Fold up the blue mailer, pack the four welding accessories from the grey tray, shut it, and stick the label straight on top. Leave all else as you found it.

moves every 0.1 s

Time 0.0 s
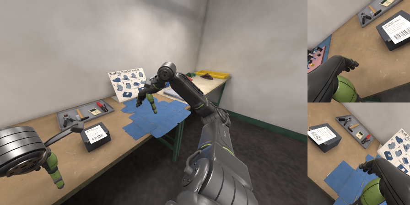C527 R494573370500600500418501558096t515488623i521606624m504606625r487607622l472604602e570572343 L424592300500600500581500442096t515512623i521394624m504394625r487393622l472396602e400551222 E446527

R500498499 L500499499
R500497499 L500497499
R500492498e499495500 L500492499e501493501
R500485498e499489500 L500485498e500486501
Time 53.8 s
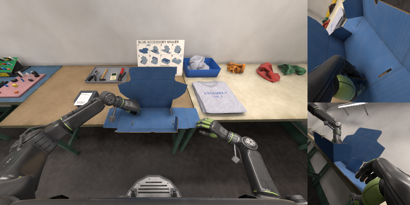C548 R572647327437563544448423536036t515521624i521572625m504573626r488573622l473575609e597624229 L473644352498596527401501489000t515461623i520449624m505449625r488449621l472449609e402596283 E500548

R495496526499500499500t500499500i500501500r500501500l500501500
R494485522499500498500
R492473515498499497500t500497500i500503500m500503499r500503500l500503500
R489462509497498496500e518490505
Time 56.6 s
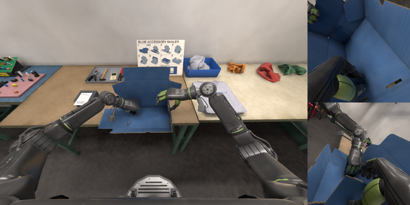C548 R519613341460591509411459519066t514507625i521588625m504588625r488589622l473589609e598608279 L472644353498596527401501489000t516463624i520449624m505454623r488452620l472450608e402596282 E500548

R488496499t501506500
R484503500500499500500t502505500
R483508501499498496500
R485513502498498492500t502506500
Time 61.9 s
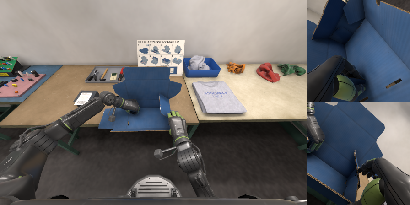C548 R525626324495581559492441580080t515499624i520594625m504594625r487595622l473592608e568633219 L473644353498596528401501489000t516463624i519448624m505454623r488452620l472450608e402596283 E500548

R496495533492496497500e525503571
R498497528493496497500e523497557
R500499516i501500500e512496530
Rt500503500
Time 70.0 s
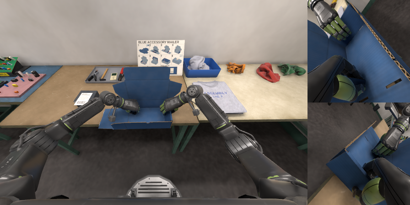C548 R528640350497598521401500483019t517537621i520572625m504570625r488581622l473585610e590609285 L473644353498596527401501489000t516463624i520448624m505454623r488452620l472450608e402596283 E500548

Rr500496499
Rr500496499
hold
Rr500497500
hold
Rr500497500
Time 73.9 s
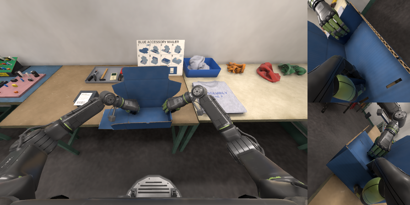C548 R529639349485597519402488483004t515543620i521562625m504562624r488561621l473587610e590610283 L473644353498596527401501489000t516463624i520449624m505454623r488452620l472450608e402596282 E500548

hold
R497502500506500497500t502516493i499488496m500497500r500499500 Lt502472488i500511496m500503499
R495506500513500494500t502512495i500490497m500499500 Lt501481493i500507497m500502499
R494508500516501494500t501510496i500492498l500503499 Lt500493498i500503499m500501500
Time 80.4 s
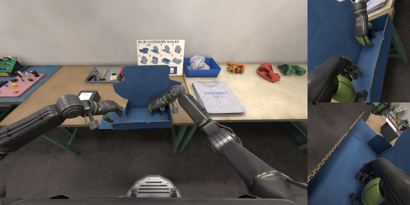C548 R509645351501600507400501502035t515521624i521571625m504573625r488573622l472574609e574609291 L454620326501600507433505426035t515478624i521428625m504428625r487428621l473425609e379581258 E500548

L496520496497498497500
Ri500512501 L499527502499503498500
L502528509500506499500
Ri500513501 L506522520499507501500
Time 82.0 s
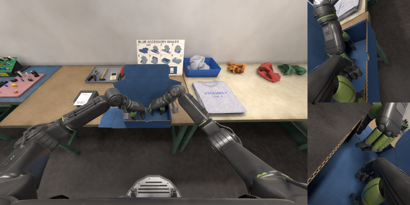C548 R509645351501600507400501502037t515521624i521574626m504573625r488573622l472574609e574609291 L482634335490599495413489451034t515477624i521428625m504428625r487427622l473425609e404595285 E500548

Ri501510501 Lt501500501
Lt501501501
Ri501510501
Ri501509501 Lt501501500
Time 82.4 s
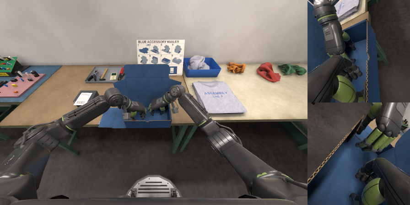C548 R509645351501600507400501502036t515521624i521573625m504573625r488573622l472574609e574609291 L482634335491599495413489451034t515477625i521428625m504428625r487428621l473425609e404595285 E500548

Lt501501500e503507497
Le509517493
L501500498t501502500e513522491
Le515523491
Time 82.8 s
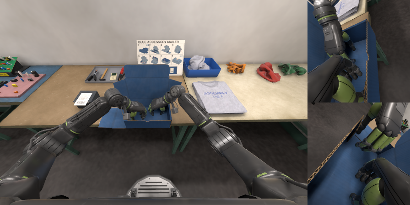C548 R509645351501600507400501502036t515521624i521573625m504573625r488573622l472574609e574609291 L482634335491599495413490451035t515478625i521428625m504428625r487428621l473425609e407601282 E500548

Ri501508502 Le516522492
hold
hold
hold
hold
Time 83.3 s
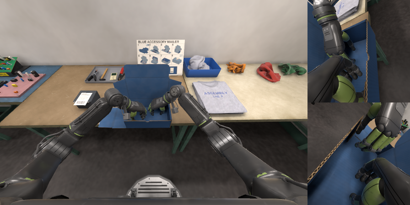C548 R509645351501600507400501502036t515521624i521573626m504573625r488573622l472574609e574609291 L482634335491599495413489451036t515478625i521428625m504428625r487428621l473425609e411607280 E500548

L485482503502500496500t500501500
L470465506505501491500
Ri501508500 L461460504507499487500e468491478
L458467498508498485500
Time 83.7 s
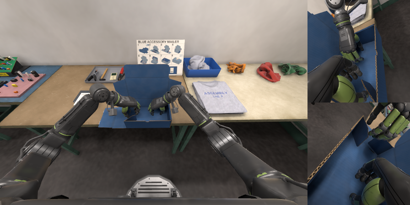C548 R509645351501600507400501502036t515521624i521573626m504573625r488573622l472574609e574609291 L472623337502600501413502451036t515479625i521428625m504428625r487428621l473425609e402603275 E500548

L454481492509497484500
L450494487510496484500t500499500
L448501484510496484500
L448504484510497484500e480496436
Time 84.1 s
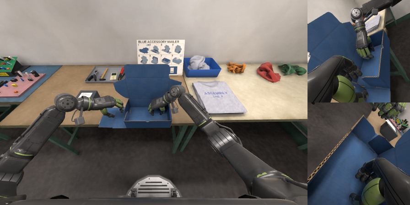C548 R509645351501600507400501502036t515521624i521573625m504573625r488573622l472574609e574609291 L452618332525595516419530449036t515479625i521428625m504428625r487428621l473425609e387600251 E500548

L449509484510497484500e495506442
L452516484510497485500e509517450
Ri501508502 L457526485510497485500
R503509497 L464536485510498485500
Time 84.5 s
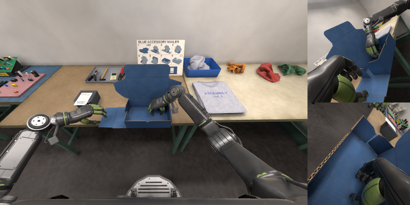C548 R509645351501600508400501502036t515521624i521573625m504573625r488573622l472574609e574609291 L432624327545583532431555453035t515478625i521428625m504428625r487428621l473425609e390607229 E500548

L476543487509499485500
L487545491509499486500
L495542498507500489500
Ri502507501 L501535505505500493500
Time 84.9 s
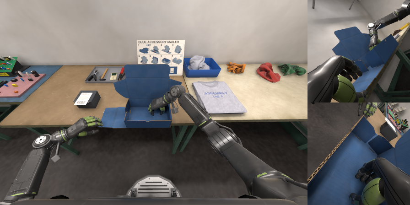C548 R509645351501600508400501502036t515521624i521573625m504573625r488573622l472574609e574609291 L425641323560567543445574461035t515478625i521428625m504428625r487428621l473425609e403619227 E500548

L504520517502500496500
L506505524500500499500t500502500i500498500m500499500r500498500l500499500
L507486522499501502500e494496516
L509471514498502503500t500504500i500496500m500496500r500496500l500496500e487491507
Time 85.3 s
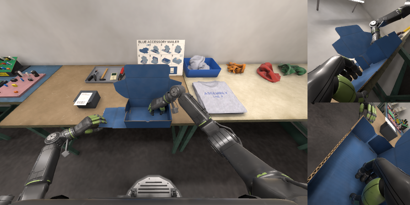C548 R509645351501600508400501502036t515521624i521572625m504573625r488573622l472574609e574609291 L427644331563565543447576463038t515480625i521427625m504427625r487426621l473424609e406621235 E500548

L512459508498502504500l500497500
Ri501507502 L518455506497503505500t499505500i500495500m500494500r500495500l500495500
L526456505497505505500t499505500l500496500
L532460506497506505500t499506499i500495500m500495500r500495500l500495500
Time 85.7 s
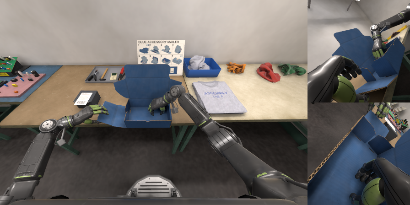C548 R509645351501600508400501503036t515521624i521572626m504573625r488573622l472574609e574609291 L435627335560571537440571463050t515486625i521422625m504421625r487421621l473419609e399616238 E500548

L537465508497508505500t500505499i500496500m500496500r500496500l500496500
Ri501508501 L541470510497509506500t500506499i500494500m500495500r500494500l500495500
L545476512496510507500i500495500m500495500l500498500
L547481512496510508500t501505500i500494500m500494500r500494500l500495500
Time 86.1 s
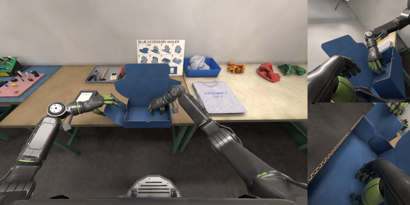C548 R509645351501600508400501502036t515521624i521572626m504573625r488573622l472574609e575609291 L452614338557578525429562468064t514495623i521416625m504416625r487415621l473413609e396611250 E500548

L547486510497510509500l500498500
L545491508497510509500t501502501
Ri501508500 L538496506497508509500t500499501l500499500
L531501505498506509500t500497501
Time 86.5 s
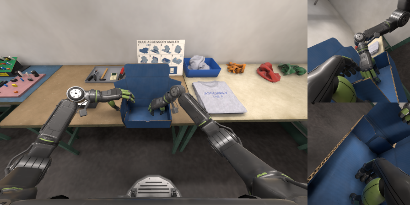C548 R509645351501600508400501502036t515521624i521573626m504573625r488573622l472574609e574609291 L470611341548587514417550476073t515500624i521412625m504412625r487411621l473411609e400607267 E500548

L526506504498505509500t500496501
Ri501507501 L522510504498505509500t500495500
L519516503498505511500t499493500
Ri501507502 L515519503498505512500t498491500
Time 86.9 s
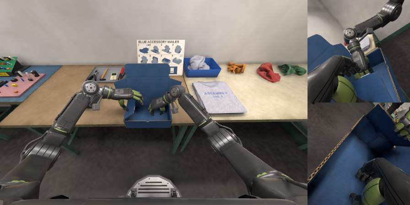C548 R509645351502600508400501502036t515521624i521573625m504573625r488573622l472574609e574609291 L478615343535594507408535481073t517500624i521412625m504412625r487411621l472410609e406605277 E500548

L509514501499503507500t497491501
L504506500500501502500t496491501
hold
hold
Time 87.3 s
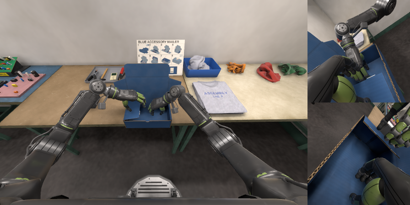C548 R509645351501600508400501502036t515521624i521573625m504573625r488573622l472574609e574609291 L480618343528596505406528483067t514493625i521412625m504412625r487411621l472410609e408604280 E500548

L489483501501500496500t500499500i500501500r500502500l500501500
L478465502501500493500t501496500i500503500m500502500r500504500l500504500
L470460502501500493500t501488499i500508500m500504500
Ri501506501 L466467500501501495500t502483499i500510500m500506500r500505500l500505500
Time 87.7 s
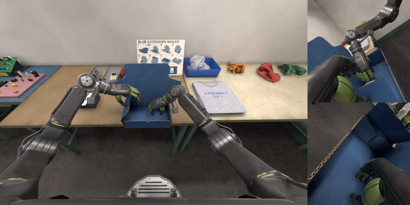C548 R509645351501600507400501502036t515521624i521573625m504573625r488573622l472574609e574609291 L472607344534594506408535483060t515489625i521415625m504413625r487414621l473413609e403601279 E500548

L458481499501501497500t501492499i500505500m500503500l500503500
L452493498500502499500t500494499i500507500m500507500r500509500l500508500
L449500498t500494499i500508499m500508499
Ri501506502 L449501498500503500500t500492499i500508499m500508499r500508500l500507500e483488489
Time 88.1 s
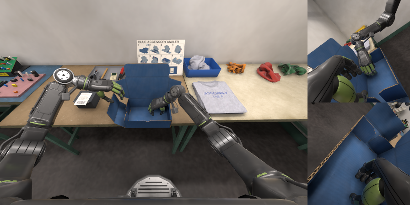C548 R509645351501600507400501502036t515521624i521573625m504573625r488573622l472574609e574609291 L453603343537593506408537486039t516477624i521425625m504421625r487423621l473421609e396596275 E500548

L451506499500503499500t500491498i500507499m500507499
L455512500500503499500t499505501i500500501m500504501
L463523502500503498500t500499500i500501500m500500501
L474532503500504498500t499508502i500497501m500500501
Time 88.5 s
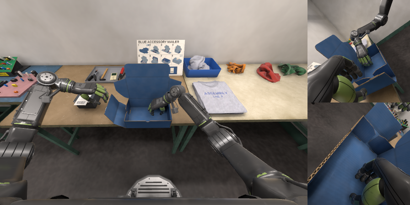C548 R509645351501600508400501502036t515521624i521572626m504573625r488573622l472574609e574609291 L433608344540592505409540490031t515474623i521429625m504427625r487427621l473425609e392594272 E500548

L494533502500504500500t500504501
Ri501507501 L513527502500503502500m500501500
L528515501500503503500
L538504502500503504500t500501500
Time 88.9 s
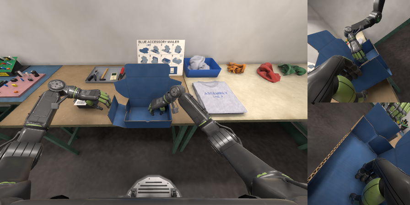C548 R509645351501600508400501502036t515521624i521572626m504573625r488573622l472574609e575609291 L436620345539592502408540495036t515478624i521428626m504427625r487427621l473425609e396598274 E500548

L541497502499503506500
Ri501507500 L539495501499503508500
Ri501507500 L535496500500503509500
L532496500500502510500
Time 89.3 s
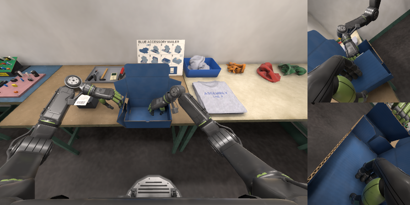C548 R509645351501600507400501502036t515521624i521573625m504573625r488573622l472574609e574609290 L452619345529596500404529499036t515479624i521428626m504428625r487427621l473425609e401598279 E500548

L530497500500500512500
L527499500501500513500
L524505499500500514500
Ri501506502 L519512499500500514500
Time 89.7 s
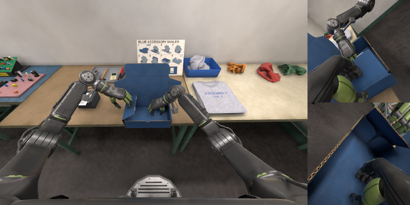C548 R509645351501600508400501502036t515521624i521573625m504573625r488573622l472574609e574609290 L462619345510599500401510499036t515479624i521428625m504428625r487427621l473425609e405597284 E500548

L514517500500500511500
L509520501500500508500
L505522503502501505500
L501524504504502502500i500497500
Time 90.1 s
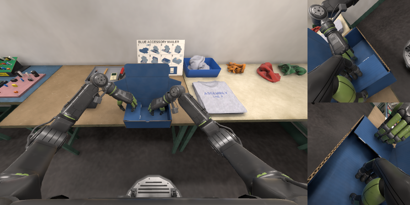C548 R509645351501600508400501502036t515521624i521573625m504573625r488573622l472574609e574609291 L466627346498600501400498500035t515479624i521428625m504429625r487427621l473425609e409598287 E500548

L499525503508503500500i500499500e496508491
L497525503510503499500m500499501
L496525503512505499500i500501500
L497523502511505499500
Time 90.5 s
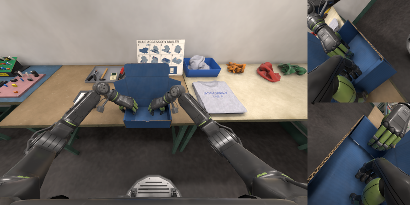C548 R509645351501600508400501502036t515521624i521573625m504573625r488573622l472574609e574609291 L466637348499599515400498505037t515479624i521426626m504427625r487427621l473425609e407602282 E500548

L498514500507503500500i500502500
L499504500503501500500i500503500
Ri501505501
hold
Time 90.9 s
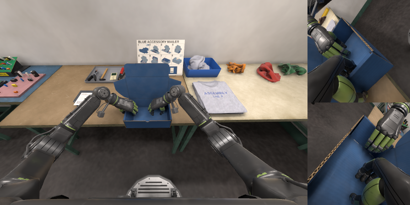C548 R509645351501600508400501502036t515521624i521573625m504573625r488573622l472574609e574609291 L466641349500598521400498508037t515479624i521427626m504427625r487427621l473425609e407603280 E500548

L499500500r500504500l500505500
L498500501500501499500t500495499i500504499m500502499r500506500l500506500
L497500502500503498500t501488498i500507499m500504499
L496499502500503498500t502479495i500512498m500506499
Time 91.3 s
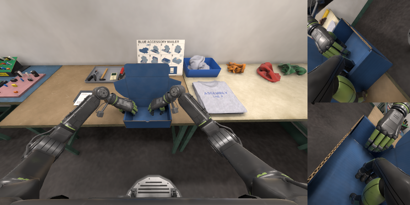C548 R509645351501600508400501502036t515521624i521573625m504573625r488573622l472574609e574609291 L465641349502598521401500510031t515474624i521428625m504429625r487432621l473430609e407603280 E500548

L496499502500503498500t502481494i499512497m500505498
L496499502500503498500t502478492i499517495m500506498
L497498502500502497500i499518495m500506498
L497498502500501497500t501480493i499521495m500509498r500503500l500503500
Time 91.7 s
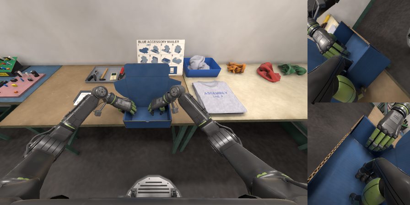C548 R509645351501600508400501502036t515521624i521573625m504573625r488573622l472574609e574609291 L464641349506598520401504514022t516466622i521428625m504431624r487433621l473430609e407603280 E500548

L497498502500501497500l500504500
L497497502t501480493i499521495m500509498r500504500l500504500
L498497502500500497500t501480492i499520494m501509498r500504500l500504500
L499497502500500497500
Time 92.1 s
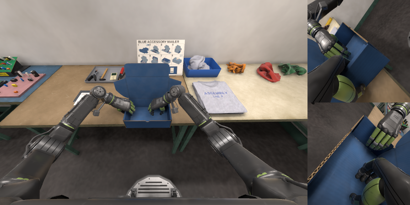C548 R509645351501600508400501502036t515521624i521573625m504573625r488573622l472574609e574609291 L463641350510598519401508515011t516462622i521435625m504437624r487437621l473435609e407603280 E500548

L500496501500500497500t501481492i500517494m500507498r500503500l500503500
L501496501
Lt501482493m500505499r500503500l500503500
Ri501505502 L502496500t500481492i499513496
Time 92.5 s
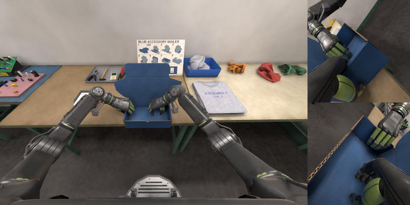C548 R509645351501600507400501502036t515521624i521572625m504573625r488573622l472574609e574609290 L463641350513597519402510515004t517460621i522440624m504441623r487440621l473438609e407603279 E500548

Lm500505499r500502500l500503500
Lt500480491i499515495m500506498r500502500
Ri502506501 Lr500502500l500502500
L502497500501500500500t499482492i499514495r500502500l500502500
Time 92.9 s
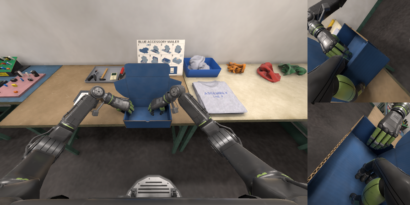C548 R509645351501600508400501502036t515521624i521572626m504573625r488573622l472574609e574609290 L463641350513597519402510515004t517460622i522440625m504442624r487443621l473441609e407603280 E500548

L502499500507499502500t499486495i499511497m500504499
Ri501506501 L502501501513499504500t498488496i499509497m500503499
L501502501516499505500t497490497r501502499
R503510496i501506501 L501504502516500504500t497492497i500507497m500502499
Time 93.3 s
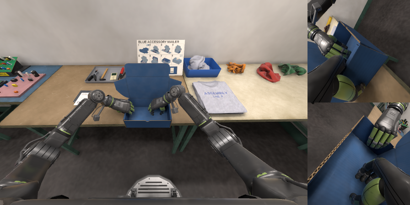C548 R509645351501600508400501503036t515521624i521572626m504573625r488573622l472574609e574609291 L463641351508593536401502515004t517461623i521441625m504442624r488444621l473443609e404605276 E500548

L500506503516500502500t497493497i500506498
L500508504517500501500t496494498m500501500r500501500
L500509504517500499500i499505499r499500500
L498510503516500498500t496493498i499504499
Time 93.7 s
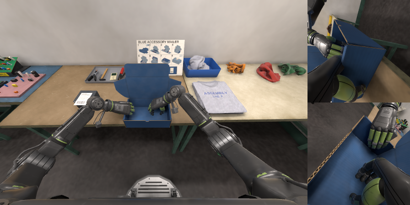C548 R509645352501600508400501503036t515521624i521573626m504573625r488573622l472574609e574609291 L463641353508582557401499514006t516464624i521442624m504443624r487444621l473443609e401608269 E500548

L498512501511501499500t500491497r500501500
hold
Ri502504500 Lt500491497
hold
Ri502503500
L497515498
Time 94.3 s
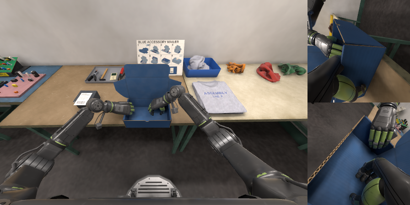C548 R508645351501600508400501503037t515521624i521574625m504573625r488573622l472574609e574609291 L463641354508580560401499514006t517464624i521442624m504443624r488445621l473443609e400608267 E500548

Ri502502501 L497516498
hold
Ri503502502 Lt499494498i500502499
Ri503501502 Lt500498499i500501500
Lt500501500i500499500m500499500r500499500l500499500
Lt500503500i500497500m500496500r500496500l500496500
L497516498i500497500
Li500498500
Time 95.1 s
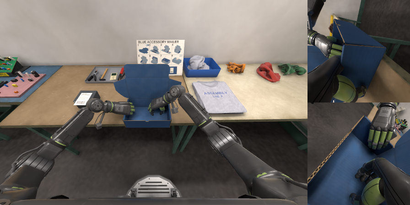C548 R508645352501600508400501503036t515521624i521573626m504573625r488573622l472574609e574609291 L463641354508580560401499514012t517467624i521439624m504439624r488442621l473439609e400608267 E500548

Ri502501500
Lt499502500m500499500r500495500l500495500
Ri501501500 Li500499501m500498501
Li500498501
Lt499502501
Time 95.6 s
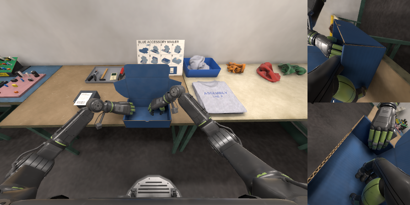C548 R508645352501600508400501503036t515521624i521573625m504573625r488573622l472574609e574609291 L463641354508580560401500514016t516469624i521438625m504437625r488437621l473434609e400608267 E500548

R502506496i501500501 Li501500500r500501500l499501500
R502487493499500496500 L496514498t499496499i500503499m500501499
R503464490500500496500 L496513498t499499500i500501500m500499500r500502500l500502500
R506447493504499500500i500499500 L497510498t500495499i500502500m500501500l500502500
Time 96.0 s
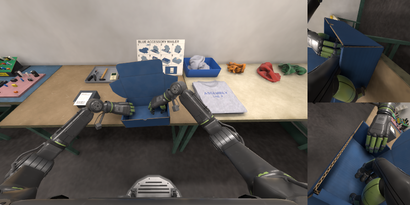C548 R510635348504600508400504503036t515521624i522573626m504573625r488573622l472574609e576608291 L463642353508580560401499515015t515468624i521439625m504437625r488438621l472436609e400608266 E500548

R512447494507497502500i499499499 L499505498t500499501m500503501r500502500l500503500
R523458496511496502500 L500502498t500496499i500503499m500501500r500504500l500505500
R534468498514495503500t499495500e527498490 L496501498t501491497i499512497m500503499
R542479500517495503500t499491501 L490503499t502484494i499521495m501509496r500503499
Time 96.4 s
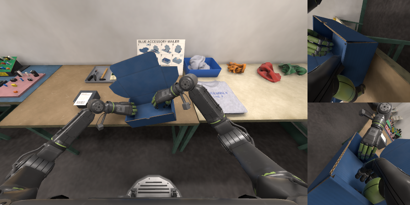C548 R516621347500597525400501496024t516534623i521572625m504573625r488573622l472574609e583606290 L468639352512577562401502516019t516461622i520424628m503429627r487435623l472440609e401609265 E500548

R546490502518494502500t499486501 L484507501t502482492i500527493m501514495r501506498
R499499499499500500500t498479501 L500499499500500500500t501486493i500528492m501513495
Rt498473501 Lt500498499i500522495m501513496r501506498l500499500
Rt499478500 Lt498511504i500513497m501506498r500501499l500496500
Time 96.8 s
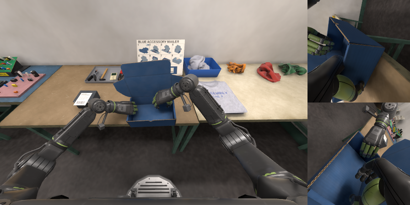C548 R517621347503596528400505496041t515516624i521572625m504573625r488573622l472575609e585606289 L468638352510578562401501515005t517458621i521438625m504438625r488439621l472439609e402609266 E500548

Rt500499500 Lt498513504i500502499m500500501r500497500l500494500
Rt500507500 Lt498512504i500499500m500499501r500498500
Lt498510503
Rt500505500 Lt499504501
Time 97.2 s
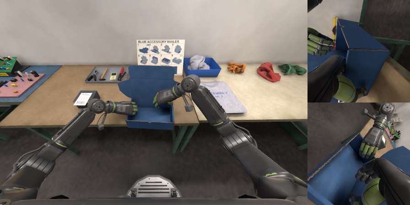C548 R517621347501596527400502495038t515520624i521572625m504573625r488573622l472575609e585606289 L468638352511577562401502516018t515471625i521437625m504437625r487437621l473434609e401609265 E500548

R504498499501501501500i500501500r500501500l500501500 Lt500495500i500504500m500504500r500504500l500505500
R520493495502504502500 Lt501490498i500502499m500502499
R535490491504506503500t500501500i500499500r500500499 Lt500495500i500504500m500504500l500504500
R539496492509503503500i500499500r500499500 Lt501492497i500503499m500502499r500504500l500503500
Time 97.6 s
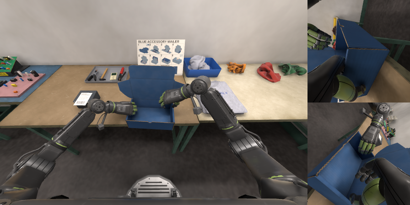C548 R527619345499595532400499501036t515521624i521572625m504573625r488573621l472575609e592607284 L468638352512577562401502516009t515465624i521440625m504441625r487441621l473439609e401609265 E500548

R533507495513498501500 Lt501488496i500506498m500504499r500504500l500504500
R519520499514495499500 Lt501489496i500505498m500502499
R507530503514495498500 Lt500493498
R501534505514495499500 Li500504499
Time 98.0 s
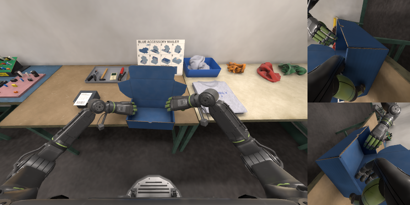C548 R534628346497586551400500495036t515521624i521572625m504573625r488573622l472575609e601611272 L468638352511577562401502516006t515462624i521441625m504442625r487443622l473443609e401609265 E500548

R500532505513496500500 Lt500494498
R500528505511497500500 Ll500501500
R501522504508498500500 Lt500495498i500503499
R500511502 Lt500495499
